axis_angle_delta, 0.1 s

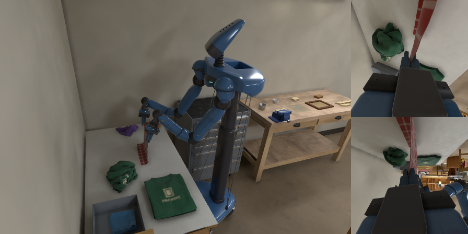R 546 -258 218, 19 78 -60, -98 9 -18, 6. L 547 3 219, 35 9 -93, -94 2 -35, 6. Base. Camera 733 1431 1206, -24 -85 -48, -97 25 3

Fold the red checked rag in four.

right position: -2.5 0.0 -2.0; rotation: 0.17 0.89 0.41 0.8; gripper: 0.5
left position: -2.5 0.0 -2.0; rotation: 0.04 1.00 -0.01 1.7; gripper: 0.4
base: 0.0 0.0 0.0
